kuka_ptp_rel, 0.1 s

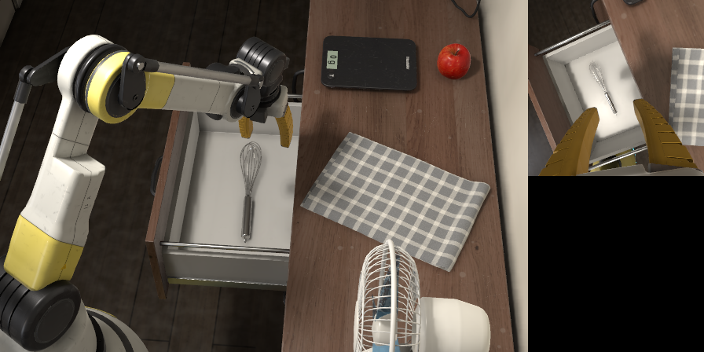R joints 33 39 133 4 82 -21, 567 -321 858, 16 -1 -99, -20 -98 -2, 66. Torso joints 64. Camera -585 -442 2185, 62 7 -78, 9 -100 -2

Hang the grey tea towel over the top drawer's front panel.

PTP_REL {A1 2.09, A2 0.75, A3 -1.22, A4 0.07, A5 0.80, A6 -0.97}
GRIP(73.4)
